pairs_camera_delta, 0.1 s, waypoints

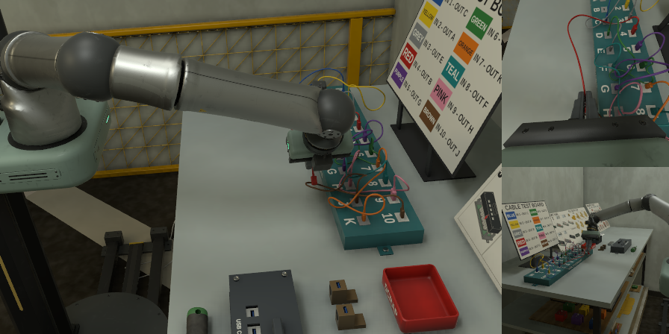R 120 -9 1049, -2 34 94, 99 -11 6, 2. Camera 656, -5 -83 -55

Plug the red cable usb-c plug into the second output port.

position x=-5 y=-25 z=-9 rotation rx=-4.8 ry=+0.4 rz=-0.2 grip=+1
